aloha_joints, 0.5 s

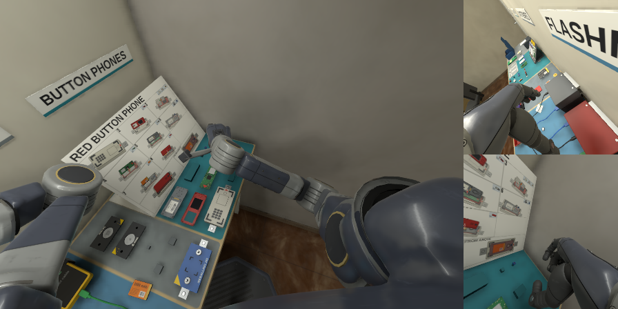R joints 33 39 -75 113 -9 -87 57, 526 -99 117, 36 -3 -93, 92 -12 36, 26, tips 16 19 106, 17 76 108, 6 44 75, -10 40 66, -21 39 60. L joints 9 74 48 129 -106 -96 3, 114 464 252, 2 1 -100, 77 -64 1, 96, tips 15 12 123, 21 -106 124, 4 -106 125, -13 -107 122, -28 -104 102. Torso joints 556. Base. Head -19 52. Camera 105 -24 591, 59 -20 -78, -32 -95 0
[0.155, 1.299, 0.840, 2.245, -1.849, -1.670, 0.056, 1.00, 0.015, 0.012, 0.123, 0.021, -0.106, 0.124, 0.004, -0.106, 0.125, -0.013, -0.107, 0.122, -0.028, -0.104, 0.102, 0.581, 0.689, -1.310, 1.967, -0.150, -1.511, 0.992, 0.27, 0.016, 0.019, 0.106, 0.017, 0.076, 0.108, 0.006, 0.044, 0.075, -0.010, 0.040, 0.066, -0.021, 0.039, 0.060, 0.556, 0.000, 0.000, 0.000, -0.329, 0.900]

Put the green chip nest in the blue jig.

[0.153, 1.297, 0.839, 2.244, -1.849, -1.671, 0.059, 1.00, 0.015, 0.012, 0.123, 0.021, -0.106, 0.124, 0.004, -0.106, 0.125, -0.013, -0.107, 0.122, -0.028, -0.104, 0.102, 1.104, 0.916, -1.514, 2.005, 0.654, -1.024, 0.221, 0.27, 0.016, 0.018, 0.106, 0.016, 0.075, 0.107, 0.006, 0.044, 0.075, -0.010, 0.040, 0.066, -0.021, 0.039, 0.060, 0.556, 0.000, 0.000, 0.000, -0.327, 0.901]
